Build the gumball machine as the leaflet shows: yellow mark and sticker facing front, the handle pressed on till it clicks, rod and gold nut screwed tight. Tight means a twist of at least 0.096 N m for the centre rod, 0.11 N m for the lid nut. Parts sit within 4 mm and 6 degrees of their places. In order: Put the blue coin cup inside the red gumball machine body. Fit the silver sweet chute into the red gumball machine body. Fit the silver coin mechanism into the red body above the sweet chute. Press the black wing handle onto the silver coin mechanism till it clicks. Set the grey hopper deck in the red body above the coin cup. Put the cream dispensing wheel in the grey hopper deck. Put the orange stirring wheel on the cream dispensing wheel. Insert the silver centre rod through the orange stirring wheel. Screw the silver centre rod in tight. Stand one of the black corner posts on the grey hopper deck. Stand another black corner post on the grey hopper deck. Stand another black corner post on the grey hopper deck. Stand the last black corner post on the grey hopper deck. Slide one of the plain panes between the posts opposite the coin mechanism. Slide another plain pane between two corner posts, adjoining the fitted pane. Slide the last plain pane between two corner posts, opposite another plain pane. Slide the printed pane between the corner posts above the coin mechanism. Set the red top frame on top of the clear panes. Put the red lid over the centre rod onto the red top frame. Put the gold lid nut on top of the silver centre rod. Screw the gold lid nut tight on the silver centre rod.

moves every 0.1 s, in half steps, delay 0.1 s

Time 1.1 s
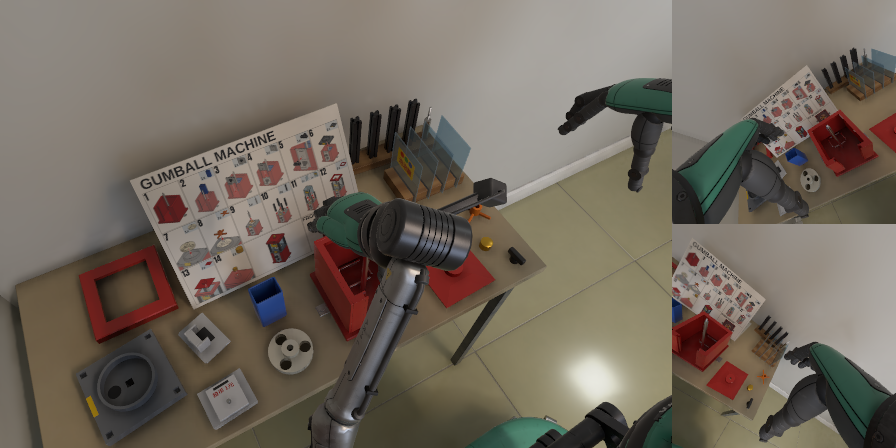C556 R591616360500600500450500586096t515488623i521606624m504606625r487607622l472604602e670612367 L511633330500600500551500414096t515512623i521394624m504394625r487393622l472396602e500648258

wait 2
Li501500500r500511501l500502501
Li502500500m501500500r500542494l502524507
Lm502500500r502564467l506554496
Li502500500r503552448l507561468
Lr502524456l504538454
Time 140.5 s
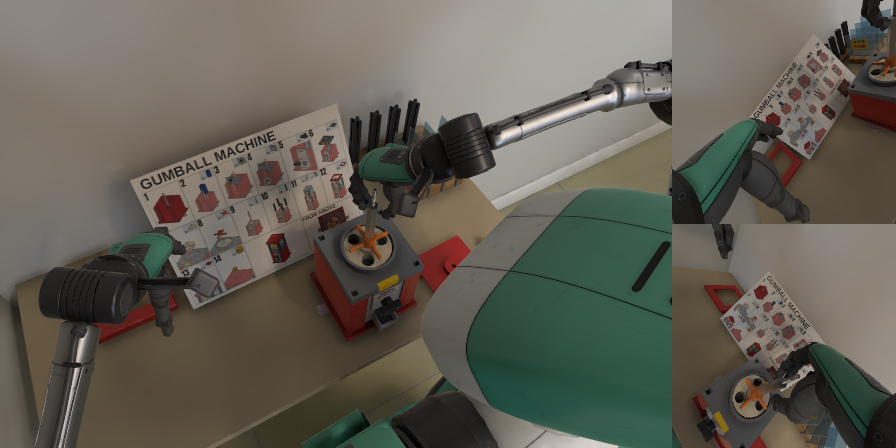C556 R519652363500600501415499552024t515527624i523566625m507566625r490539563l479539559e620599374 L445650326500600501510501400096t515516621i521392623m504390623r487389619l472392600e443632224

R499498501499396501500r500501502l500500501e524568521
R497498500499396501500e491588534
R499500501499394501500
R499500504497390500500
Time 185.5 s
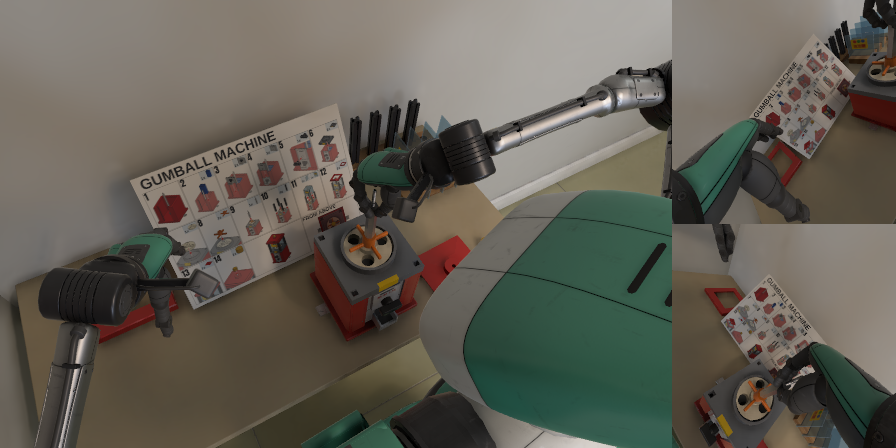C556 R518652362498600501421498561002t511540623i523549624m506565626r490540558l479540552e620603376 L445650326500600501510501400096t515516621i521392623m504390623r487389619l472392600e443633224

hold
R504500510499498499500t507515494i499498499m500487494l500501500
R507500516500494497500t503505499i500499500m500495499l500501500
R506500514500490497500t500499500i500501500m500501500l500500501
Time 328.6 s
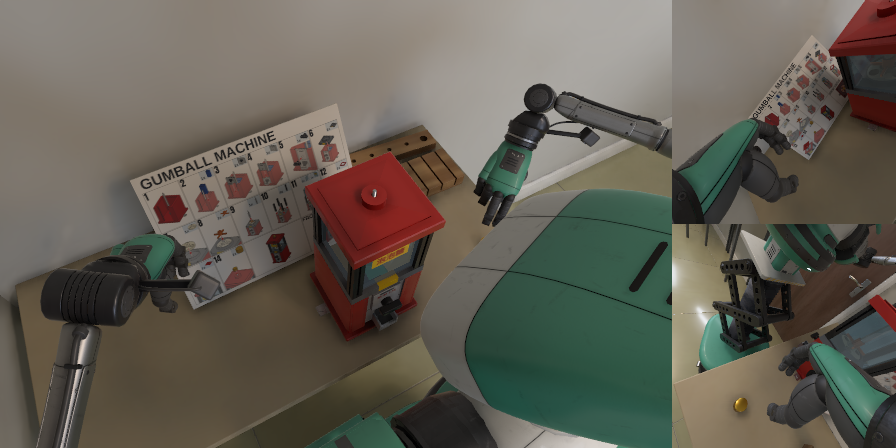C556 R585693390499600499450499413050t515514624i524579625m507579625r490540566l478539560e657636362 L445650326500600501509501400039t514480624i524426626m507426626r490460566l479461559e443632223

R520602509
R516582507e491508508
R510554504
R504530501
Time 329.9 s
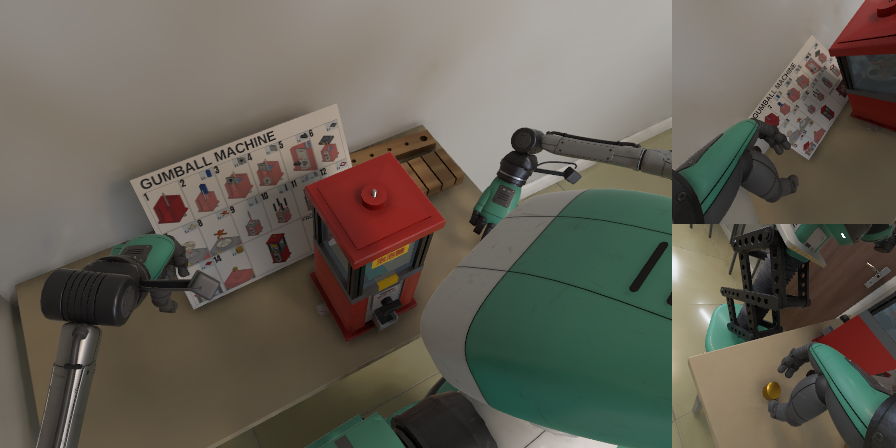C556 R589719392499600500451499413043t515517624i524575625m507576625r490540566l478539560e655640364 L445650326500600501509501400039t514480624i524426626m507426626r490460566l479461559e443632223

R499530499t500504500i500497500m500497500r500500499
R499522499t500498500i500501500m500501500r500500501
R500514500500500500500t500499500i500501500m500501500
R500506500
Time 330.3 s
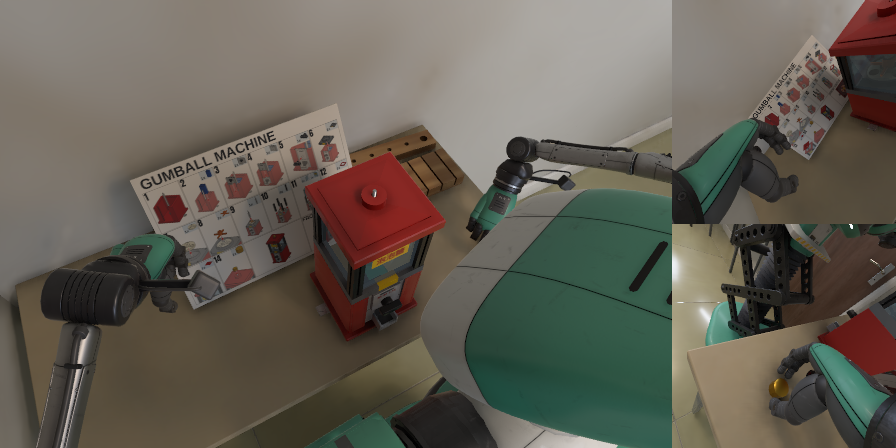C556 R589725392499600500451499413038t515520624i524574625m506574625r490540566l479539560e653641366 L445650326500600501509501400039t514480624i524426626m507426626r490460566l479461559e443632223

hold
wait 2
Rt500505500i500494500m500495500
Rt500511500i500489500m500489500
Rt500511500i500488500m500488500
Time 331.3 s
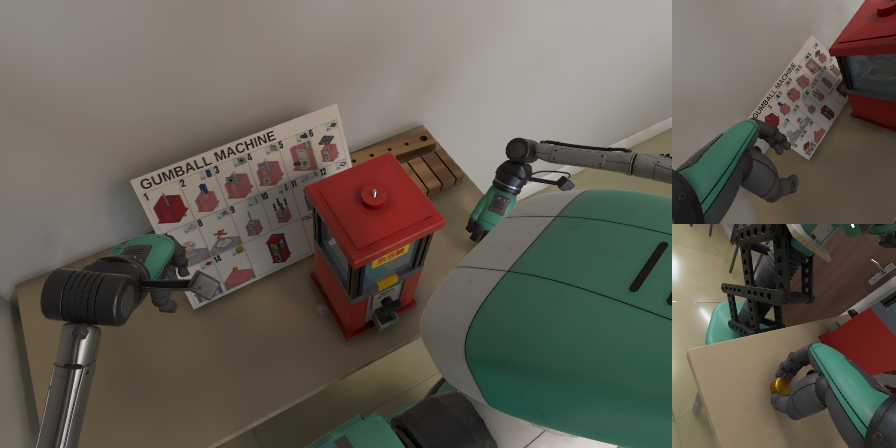C556 R589726392499600500451499413022t515528625i524565626m507565626r490540566l479539560e653642366 L445650326500600501509501400039t514480624i524426626m507426626r490460566l479461559e443632223

Rr500500497
R501496499t502526490i498485495m500486494r500500497l501501497
R501490499r500500497
R500476500r500500497l501501498
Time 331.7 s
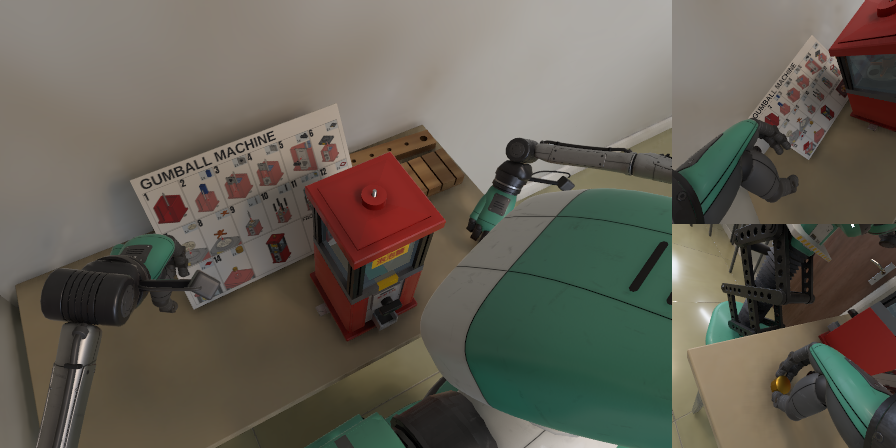C556 R589726392499600499451499413019t516531624i524564625m506565625r490540563l479539556e653642366 L445650326500600501509501400039t514480624i524426626m507426626r490460566l479461559e443632223

R496458499r500500497l500500498
R492436497
R489414494r500501497l500500498
R483396494500502500500
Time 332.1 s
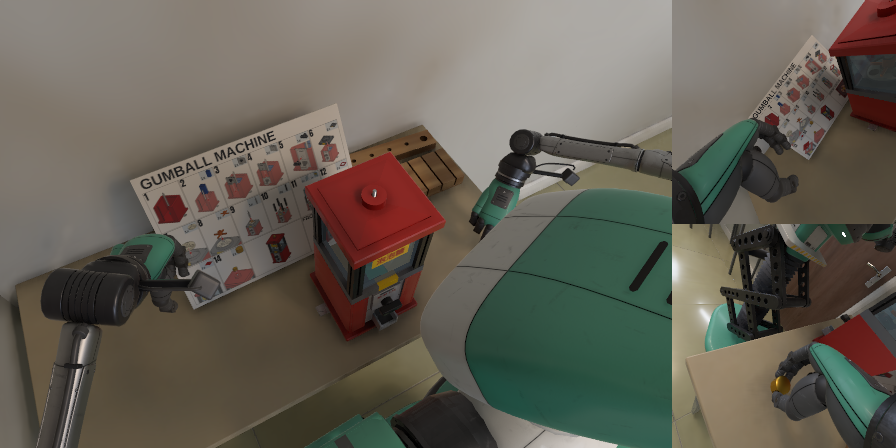C556 R588717392499600500451499413019t515530624i524563625m507565625r490540559l479540554e655640364 L445650326500600501509501400039t514480624i524426626m507426626r490460566l479461559e443632223

R479386493
R477380491499502499500r499501499l500501499
R476378490
R475378491499502499500e493476510
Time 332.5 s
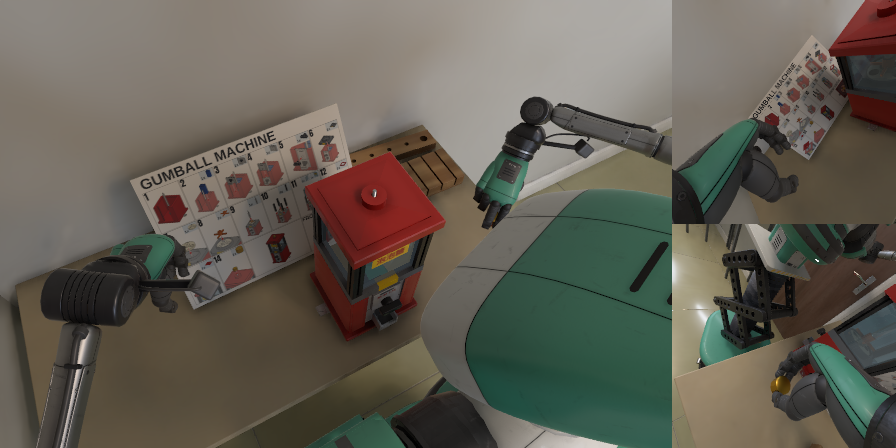C556 R584694390499600500450499413019t515530624i524563625m507565625r490541557l479540552e657636362 L445650326500600501509501400039t514480624i524426626m507426626r490460566l479461559e443632223

R473378490500502500500r500501499l500501499
R473376490500502500500
R473378490499502499500
R475378491
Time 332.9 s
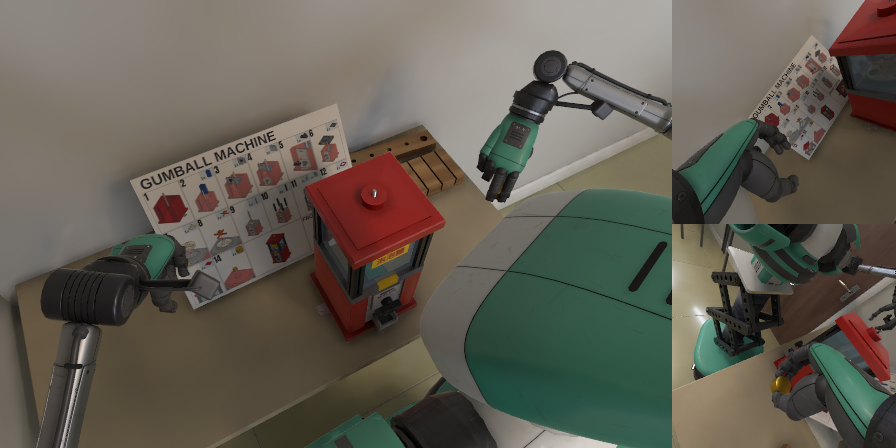C556 R579668388499600500449500414019t515530624i524563625m507565625r490542556l478542551e655632364 L445650326500600501509501400039t514480624i524426626m507426626r490460566l479461559e443632223

R473380490500502500500e469466525
R466390486500504500500e463462522
R453406481500506500500e460462522
R437430475500506500500e455468525
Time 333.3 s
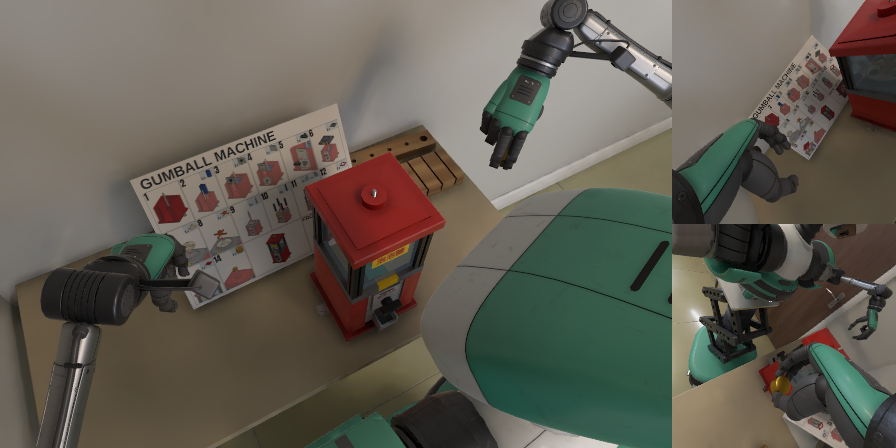C556 R573643386499600500447500415019t515530624i524563625m507565625r490542556l478542551e649625369 L445650326500600501509501400039t514480624i524426626m507426626r490460566l479461559e443632223

R418454468500508500500e447470526
R401476460499508501500e445476526
R390490454499510501500e438472525
R386498453499510501500e435472522
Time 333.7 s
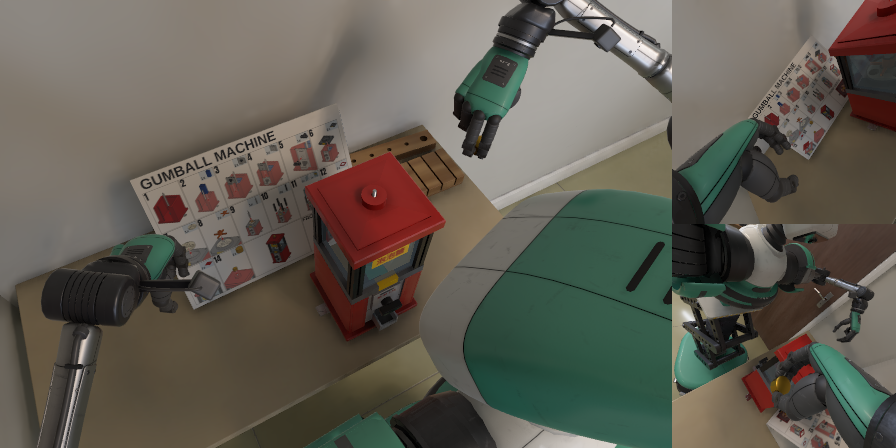C556 R556633379499600500443499418019t515530624i524563625m507565625r490542556l478542551e638619375 L445650326500600501509501400039t514480624i524426626m507426626r490460566l479461559e443633223

R386502452500512503500
R389504455500510503500
R397506458500510503500
R415510465500508503500e441486508
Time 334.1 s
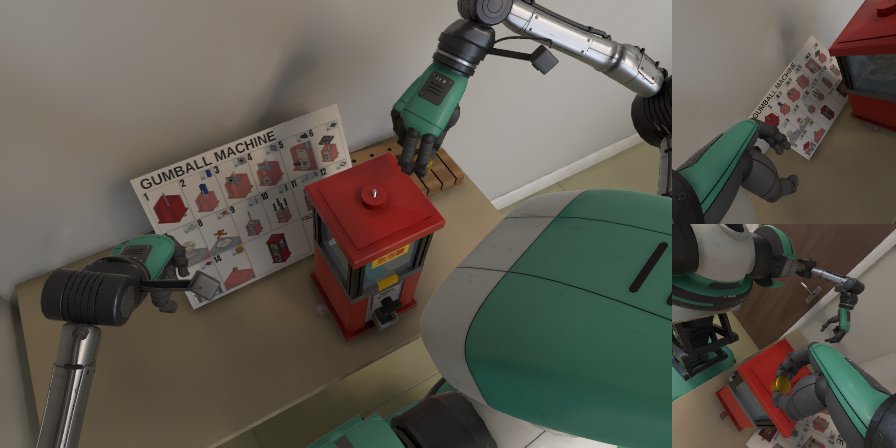C556 R533632370499600500437499422019t515530624i524563625m507565625r490542556l478542551e622613379 L445650326500600501509501400039t514480624i524426626m507426626r490460566l479461559e443632223

R439514476501506501500e458486503
R463516486501504501500
R483514494
R494510500
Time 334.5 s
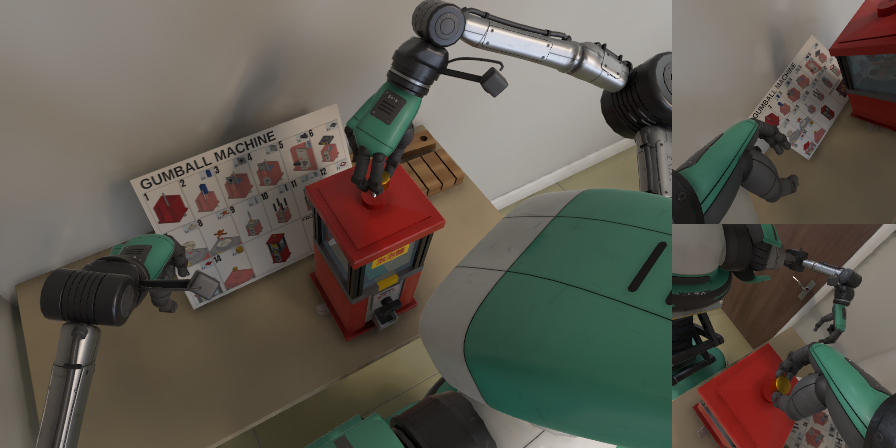C556 R519635364499600500434499425019t515530624i524563625m507565625r490542556l478542551e612611380 L445650326500600501509501400039t514480624i524426626m507426626r490460566l479461559e443632223

hold
hold
R501500499t504527489r500501500
hold
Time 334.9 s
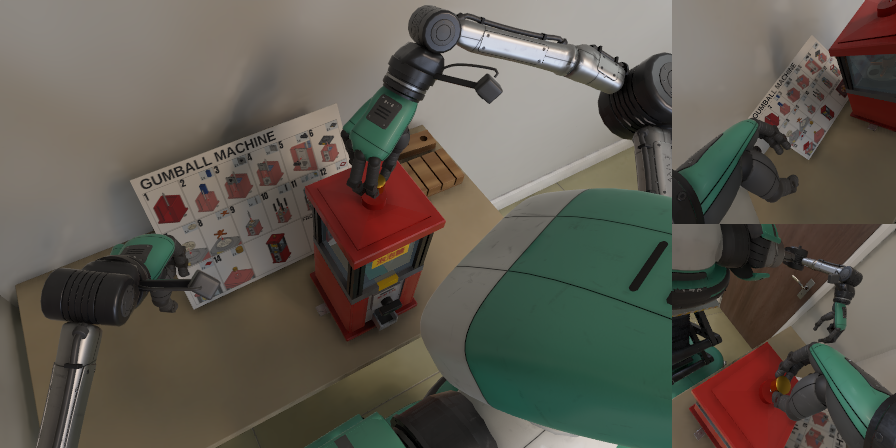C556 R518636364498600500433499425019t515530624i524563625m507565625r490542556l478542551e612611381 L445650326500600501509501400039t514480624i524426626m507426626r490460566l479461559e443632223

R501500501499500501500
R500502503497500500500
R500506503497500500500
R500510500497500500500
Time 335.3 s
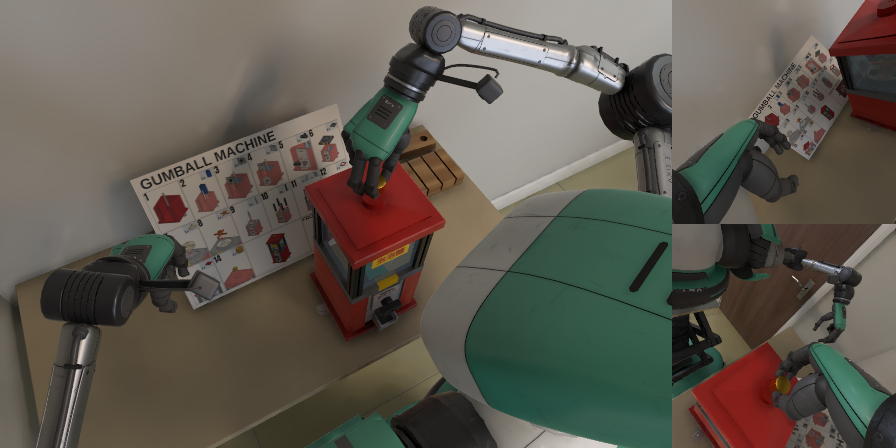C556 R518636364498600499433498425019t516531624i524564625m507565625r490543556l478542551e612612381 L445650326500600501509501400039t514480624i524426626m507426626r490460566l479461559e443632223

R501510501
R501510501499500501500
R500512500
R500512500
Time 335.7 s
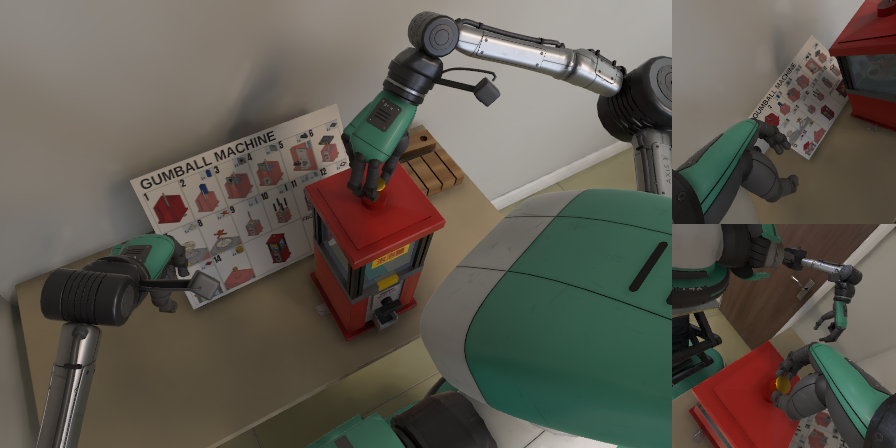C556 R518639364498600498433497426019t516531624i524564625m507565625r490543556l478542551e613613381 L445650326500600501509501400039t514480624i524426626m507426626r490460566l479461559e443632223

R500508500
R500506497t502526490i497485495m499486495
hold
hold
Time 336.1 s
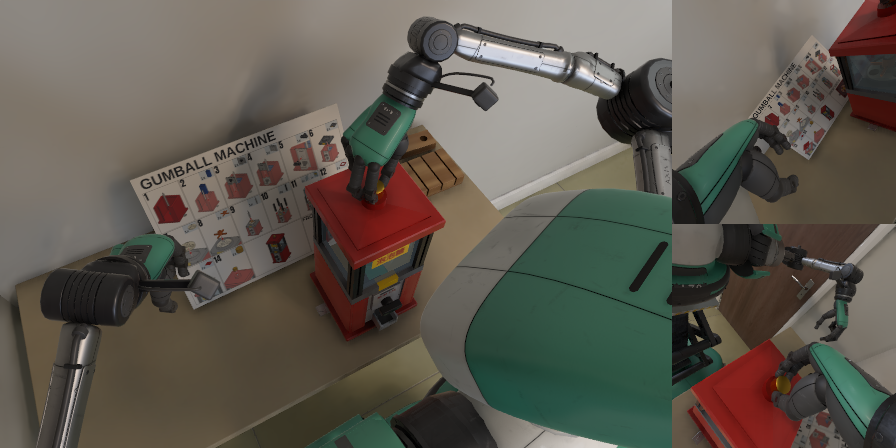C556 R518640364497600497433496426018t516531624i524564625m507565625r490543556l478542551e613614381 L445650326500600501509501400039t514480624i524426626m507426626r490460566l479461559e443632223

R500500500
hold
hold
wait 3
R501500499499516499500t501515495i498492497m500492497
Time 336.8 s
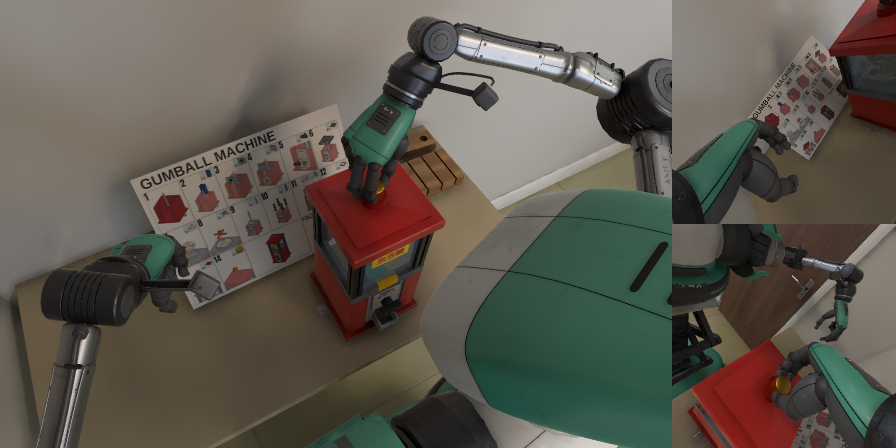C556 R518640364497600497433496426018t516531624i524564625m506564625r490543556l478542551e613614381 L445650326500600501509501400039t514480624i524426626m507426626r490460566l479461559e443632223

R501502499499534499500t500501500i500499500m500499500
R501502499500554500500t501500500i500501500m500501500
R501502499500570500500t500501500i501500500m500499500e554476481
R504502499500588500500i500499500m500499500
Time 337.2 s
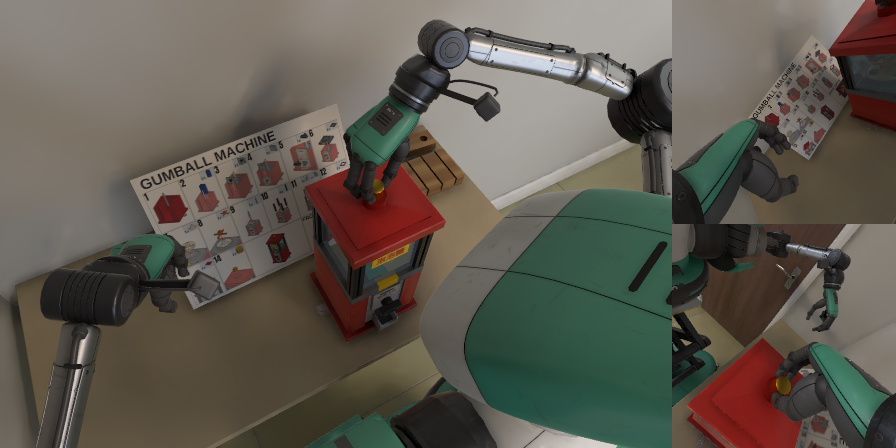C556 R518640364497600497419496442022t515529624i524564625m506565625r490543556l478542551e618613380 L445650326500600501509501400039t514480624i524426626m507426626r490460566l479461559e443632223

R504500499500602500500t500501500i499499500m500499500r500497510l501497509
R503500497500608500500t501505499i499497499m500497498r500498509l501497508
R501500499500608500500t501508499i498495499m500494498r500499504l501499503e509434463
R501500499500608500500r500500497
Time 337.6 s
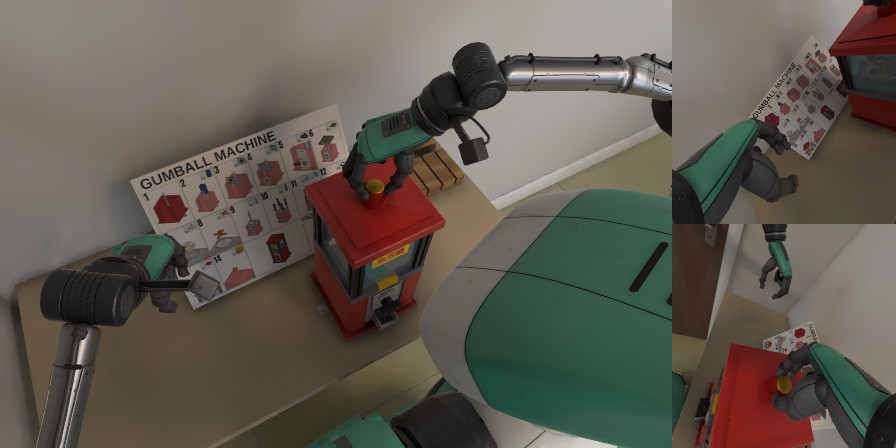C556 R518640364497600499400497506022t515529624i524566626m506567626r490540563l479539557e627605374 L445650326500600501509501400039t514480624i524426626m507426626r490460566l479461559e443632223

R501498499501610499500t501509498i499494499m500493498r500500497e458414457
R501498499501610499500t501507498i499494498m500495498r500500497l500500498e432424466
R501498499503610500500t500504499i499495499m500496499r500500497l500500498
R501498499503610500500t499502499i499496499m500497499l500500498e398454477
